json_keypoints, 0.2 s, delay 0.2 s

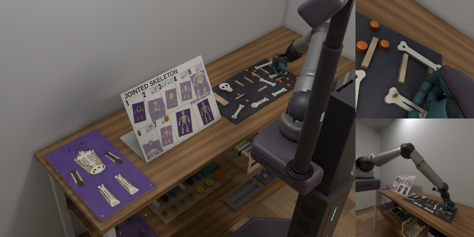R 516 -486 5, -9 3 -100, 95 -31 -9, 2, tips 18 34 106, 18 58 108, 7 44 70, -10 40 62, -21 40 56. Base. Camera -555 1116 1364, 56 -49 -66, -66 -75 0
{"arm": {"points": [526.4, -489.7, 124.2, 505.2, -482.6, 5.8, 526.3, -489.3, 3.7], "thumb": [17.6, 33.5, 106.2], "index": [18.3, 57.9, 107.9], "middle": [6.7, 43.6, 70.5], "ring": [-9.9, 40.2, 62.2], "little": [-20.9, 39.9, 55.9]}, "base": [0.0, 0.0, 0.000]}

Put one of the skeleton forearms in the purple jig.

{"arm": {"points": [517.8, -469.3, 175.8, 499.6, -461.8, 57.0, 518.3, -468.6, 55.4], "thumb": [17.7, 37.9, 103.9], "index": [19.4, 52.0, 105.5], "middle": [6.7, 43.6, 66.0], "ring": [-9.9, 40.2, 58.6], "little": [-20.9, 40.2, 53.5]}}
